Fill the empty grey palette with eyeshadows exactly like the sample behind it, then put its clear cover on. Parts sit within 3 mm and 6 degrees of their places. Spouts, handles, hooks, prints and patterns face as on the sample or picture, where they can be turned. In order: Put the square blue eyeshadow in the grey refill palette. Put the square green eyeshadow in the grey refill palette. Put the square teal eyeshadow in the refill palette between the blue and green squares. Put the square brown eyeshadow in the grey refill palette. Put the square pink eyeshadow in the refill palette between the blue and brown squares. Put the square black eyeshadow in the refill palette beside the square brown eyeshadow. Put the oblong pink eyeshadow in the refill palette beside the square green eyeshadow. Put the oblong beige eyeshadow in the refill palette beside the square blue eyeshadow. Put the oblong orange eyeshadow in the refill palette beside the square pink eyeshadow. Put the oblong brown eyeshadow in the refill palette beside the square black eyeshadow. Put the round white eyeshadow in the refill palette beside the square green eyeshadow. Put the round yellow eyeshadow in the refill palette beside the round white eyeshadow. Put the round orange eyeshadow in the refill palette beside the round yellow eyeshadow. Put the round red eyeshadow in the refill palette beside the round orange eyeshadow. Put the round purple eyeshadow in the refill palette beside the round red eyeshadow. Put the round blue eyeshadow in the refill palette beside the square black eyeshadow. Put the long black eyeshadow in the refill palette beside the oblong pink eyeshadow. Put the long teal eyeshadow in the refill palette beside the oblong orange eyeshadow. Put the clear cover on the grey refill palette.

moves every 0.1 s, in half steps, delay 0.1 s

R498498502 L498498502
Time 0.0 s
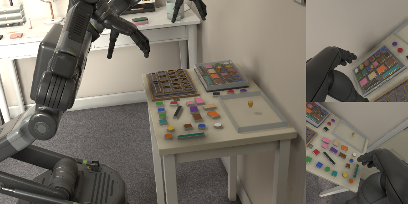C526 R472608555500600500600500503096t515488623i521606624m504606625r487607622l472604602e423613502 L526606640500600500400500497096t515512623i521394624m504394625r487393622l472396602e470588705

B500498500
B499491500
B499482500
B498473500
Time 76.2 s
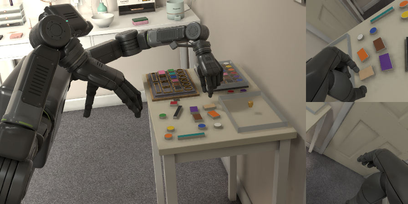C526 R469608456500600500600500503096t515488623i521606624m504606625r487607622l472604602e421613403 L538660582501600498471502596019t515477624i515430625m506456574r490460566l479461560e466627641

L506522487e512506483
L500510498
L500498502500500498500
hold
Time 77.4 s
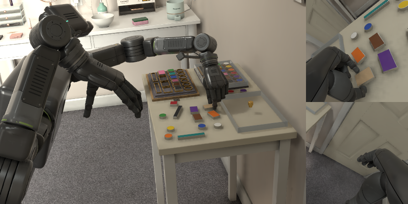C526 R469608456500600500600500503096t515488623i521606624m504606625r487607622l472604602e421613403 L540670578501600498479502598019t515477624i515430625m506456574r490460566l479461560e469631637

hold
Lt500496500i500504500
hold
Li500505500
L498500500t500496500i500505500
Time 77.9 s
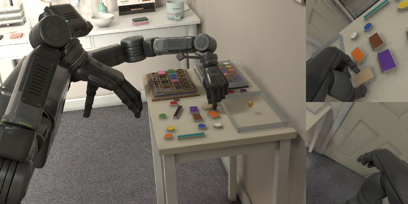C526 R469608456500600500600500503096t515488623i521606624m504606625r487607622l472604602e421613403 L540670579501600498479502598016t515476624i515432625m506456574r490460566l479461560e469631637

Lt500495500i500505500
Lt500497499i500502499
Lt501493498i501505498m500500498r500500498l500500498
Lt501491498i501507498m500500497r500500497l501500497
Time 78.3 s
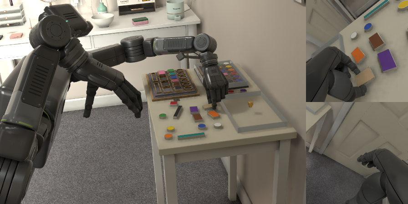C526 R469608456500600500600500503096t515488623i521606624m504606625r487607622l472604602e421613403 L540670579501600498478502598014t515475625i515435626m506456574r490460566l479461560e469631637

L498488502500498500500m500500497
L496466504500492500500m500500497r500500497l501499497
L486450516500482500500i501508498m500500497r500500497
L473450537500470500500m500500497r500500497l500500498e460472550
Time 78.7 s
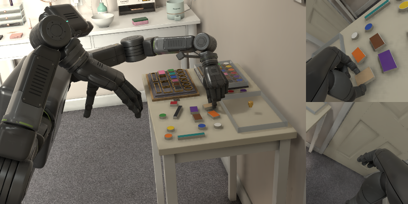C526 R469608456500600500600500503096t515488623i521606624m504606625r487607622l472604602e421613403 L540668579500600498477502597013t515474624i515435625m507456571r490460563l479461557e469630637

L461468556500462500500m500500497r500500497l500500498e444478568
L456482563498458500500e435486573
L454492567498458500500m500500497r500499497l500499498
L456494567500458500500
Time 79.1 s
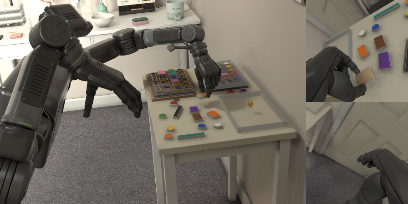C526 R469608456500600500600500503096t515488623i521606624m504606625r487607622l472604602e421613403 L534661587501600498455502589013t515474624i515435625m507456567r490460560l479460554e459626648

L456494567500458500500m500500497l500499498
L454494565500458500500m500499498r499499498
L454494567500458500500
L454496565500460502500
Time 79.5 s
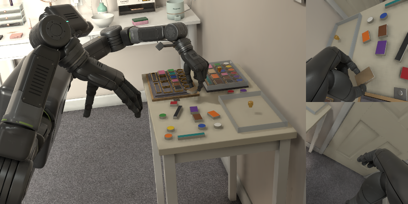C526 R469608456500600500600500503096t515488623i521606624m504606625r487607622l472604602e421613403 L526661600502600498432503573013t515474624i515435625m507456564r490459557l479459552e445626660

L456496565500458502500
L456496565500460500500m500500499r500498499l500499499e432498530
L454494565502458500500
L454494565500460500500
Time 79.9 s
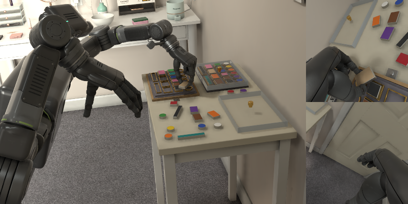C526 R469608456500600500600500503096t515488623i521606624m504606625r487607622l472604602e421613403 L518660613502600498415502552014t515474624i515435625m507455563r490458556l478459551e431626667

L454496565500458502500
L456496567500458500500
L456494565502458500500
R498498500 L456494565502460500500
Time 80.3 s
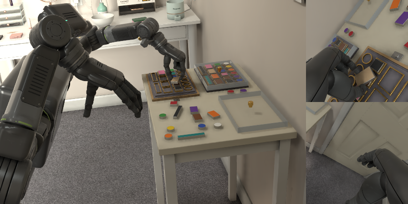C526 R469608456500600500600500503096t515488623i521606624m504606625r487607622l472604602e421613403 L509660626502600499404502527014t515474624i515435625m507455562r490457556l478458551e418628672

L456496563500460502500
L454498565500458502500
L459506558500464500500
L469516543502478500500
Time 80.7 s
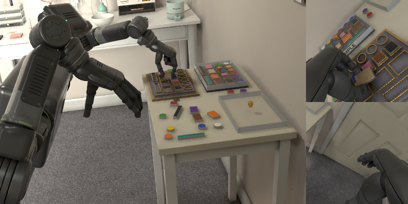C526 R469608456500600500600500503096t515488623i521606624m504606625r487607622l472604602e421613403 L501659638502600500400502499014t515474624i515435625m507455562r490457556l478458551e408630674

L481520524502490500500
L493512511
L498502504
hold
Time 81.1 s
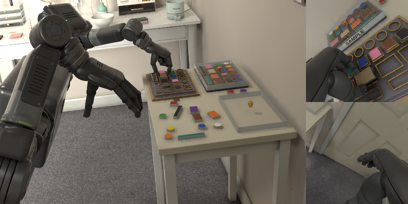C526 R469608457500600500600500503096t515488623i521606624m504606625r487607622l472604602e421613403 L497663644502600500401502488014t515474624i515435625m507455562r490457556l478458551e402632674

hold
L498500500
L496504500498500500500
L496508500
L496508500
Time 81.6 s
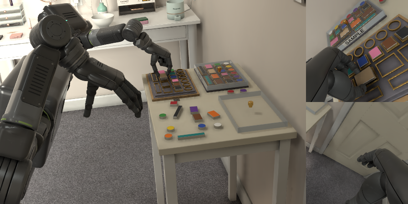C526 R469608457500600500600500503096t515488623i521606624m504606625r487607622l472604602e421613403 L497663644502600500401502489014t515474624i515435625m507455562r490457556l478458551e401632674

L498506500
hold
hold
L498498500
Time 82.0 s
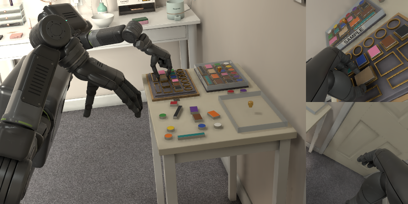C526 R469608457500600500600500503096t515488623i521606624m504606625r487607622l472604602e421613403 L497665644502600500401502489014t515474624i515435625m507455562r490457556l478458551e401633674

hold
hold
hold
hold
hold
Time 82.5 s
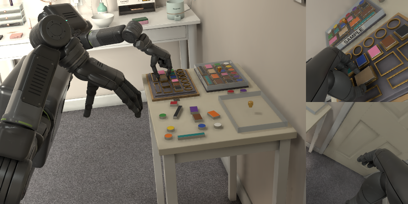C526 R469608457500600500600500503096t515488623i521606624m504606625r487607622l472604602e421613403 L497665644502600500401502489014t515474624i515435625m507455562r490457556l478458551e401633674

Lt500496499i501505499
Lt500499500i500501500
Lt500501500i500499500
Lt500502500i500498500
Lt500503500i500498500
Lt500503500i500498500
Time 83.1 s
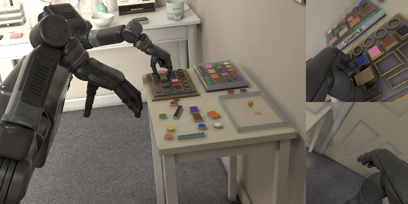C526 R469608457500600500600500503096t515488623i521606624m504606625r487607622l472604602e421613403 L497665645502600500401502489015t515474624i515433626m507455562r490457556l478458551e401633674

Lt500504500
hold
Lt500504501
Lt500504501
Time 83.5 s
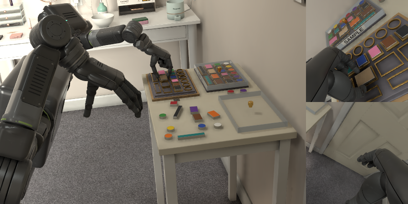C526 R469608457500600500600500503096t515488623i521606624m504606625r487607622l472604602e421613403 L497665645502600500401502489017t515475624i515431626m507455562r490457556l478458551e401633674

Lt500505501
hold
hold
Lt500506501
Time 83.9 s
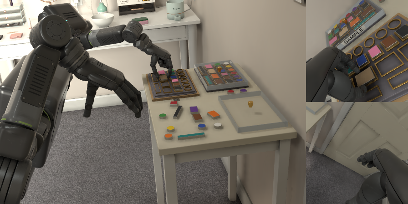C526 R469608456500600500600500503096t515488623i521606624m504606625r487607622l472604602e421613403 L497664645502600500401502489018t515476624i515431626m507455562r490457556l478458551e401633674

Lt500506500
L498498500t500507500
L498496500
L498492500t500507501
L498488500
L503480492
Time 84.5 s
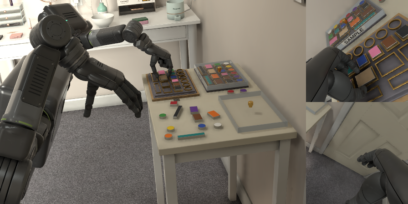C526 R469608457500600500600500503096t515488623i521606624m504606625r487607622l472604602e421613403 L497664645502600500401502489020t515478624i515431626m507455562r490457556l478458551e401633674

L511470479t500497500i500499500m500501505r500501502l500501501
L524472452500496500500t500495500m500502507r500502506l501502505
L539480426500492500500t500495500m500502508r500502504l500502504
L550490403500490500500m499500506r500501507l501502506e600470486
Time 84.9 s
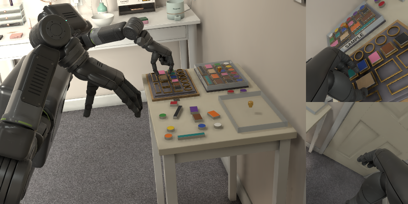C526 R469608457500600500600500503096t515488623i521606624m504606625r487607622l472604602e421613403 L499660641502600500401502488022t515480625i515430626m507456567r490458558l478459552e405631674

L553496395502490500500m499499504r500501505e607466476
L553498393502488498500m500500502r500501505l501501504e611462467
L553498393500488498500m500500502r500500502
L553498395500488500500r500500501l500500501
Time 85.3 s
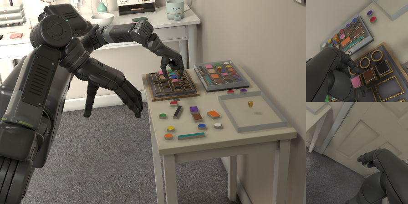C526 R469608456500600500600500503096t515488623i521606624m504606625r487607622l472604602e421613403 L509659622502600500402502481019t515477625i515429626m506457572r490460565l479461558e425625670

L553498395500490500500
L553500393500490500500
L553500395500490498500e600476421
L553498395500488500500e592476416
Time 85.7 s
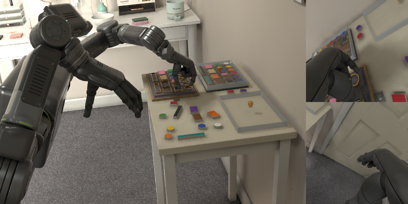C526 R469608456500600500600500503096t515488623i521606624m504606625r487607622l472604602e421613403 L519659602502600501403502474019t515477625i515429626m506457574r490460566l478461559e447620658

L552498397500488498500e585478409
L553496395498488500500
L553500395500490500500
L552500397500490500500
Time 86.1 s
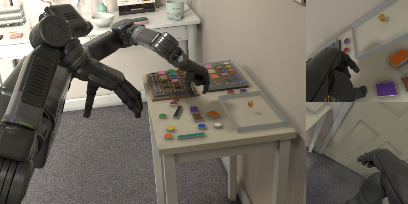C526 R469608456500600500600500503096t515488623i521606624m504606625r487607622l472604602e421613403 L530659581502600501406502466019t515477625i515429626m506457574r490460566l478461559e464616641

L550506403500490498500e555498394
L539514424500492498500e541502412
L522526452
L508528481
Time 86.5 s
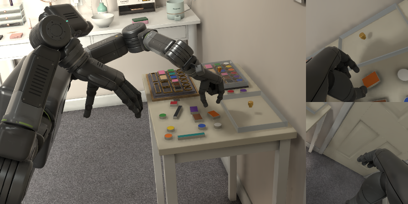C526 R469608456500600500600500503096t515488623i521606624m504606625r487607622l472604602e421613403 L540661562501600501408502460019t515477625i515429626m506457574r490460566l478461559e475615621

L502514496498500498500
hold
hold
hold
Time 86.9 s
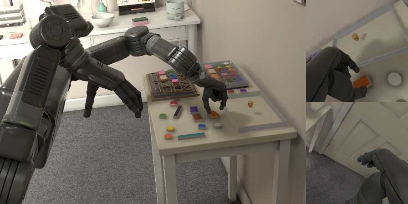C526 R469608456500600500600500504096t515488623i521606624m504606625r487607622l472604602e421613403 L541665560502600501408502460019t515477625i515429626m506457574r490460566l478461559e476617618

hold
hold
L498500504
hold
L498498504
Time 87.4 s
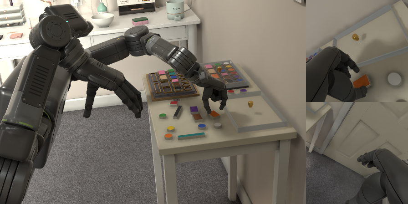C526 R469608456500600500600500503096t515488623i521606624m504606625r487607622l472604602e421613403 L541665560502600501408502460019t515477625i515429626m506457574r490460566l478461559e476617618

hold
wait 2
L498510502500498500500
L496522500
L496528500
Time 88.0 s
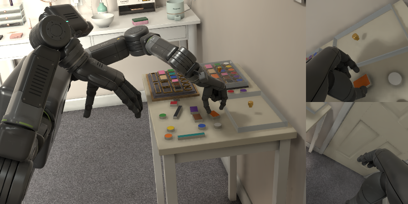C526 R469608456500600500600500503096t515488623i521606624m504606625r487607622l472604602e421613403 L541665560502600501409502460019t515477625i515429626m506457574r490460566l478461559e476618619

L498524500
L498514502
hold
L498500502
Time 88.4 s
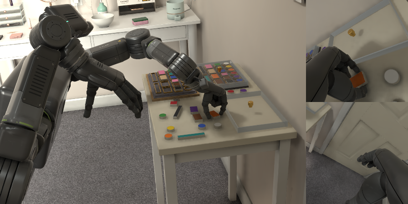C526 R469608456500600500600500503096t515488623i521606624m504606625r487607622l472604602e421613403 L541670560502600501409502459019t515477625i515429626m506457574r490460566l478461559e477620619

hold
hold
Lt500494500i500506500
hold
Li500506500
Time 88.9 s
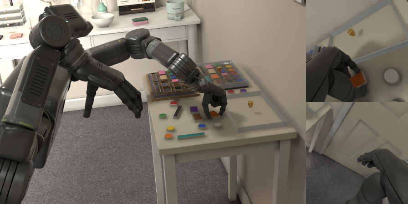C526 R469608456500600500600500503096t515488623i521606624m504606625r487607622l472604602e421613403 L541670560502600501409502459016t515476625i515432626m506457574r490460566l478461559e477620619

Lt500498499i500502499
Lt501494498i501506498r500500499
L498500502500500500500t501489497i501510497m500500497r500500497l501499498
L495490507i501509498
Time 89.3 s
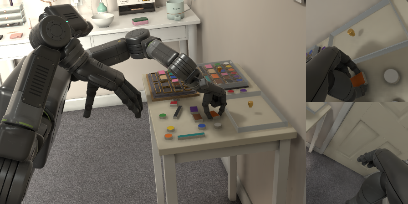C526 R469608456500600500600500503096t515488623i521606624m504606625r487607622l472604602e421613403 L541670560502600501409502459013t515474624i515435625m506457574r490460565l479461559e477620619

L488474521500502500500t501490498m500500497r500500497l501499497
L473466545500506500500m500500497r500500497e476482550
L451472575500510500500m500500497l500500498e458484584
L436484597500512500500m500500497r500500497l500500498e443494604
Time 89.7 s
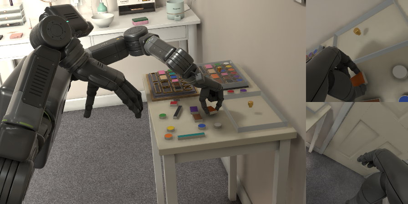C526 R469608456500600500600500504096t515488623i521606624m504606625r487607622l472604602e421613403 L537666565502600501408502461012t515473624i515435625m506457570r490460562l479460556e475619623

L431486607500512500500e430502613
L433478605500514500500m500500497r500499497l500499498e421502608
L434466603500514500500e414500599
L434462601500514500500t500491498m500500497r500499498l500499498e407502592
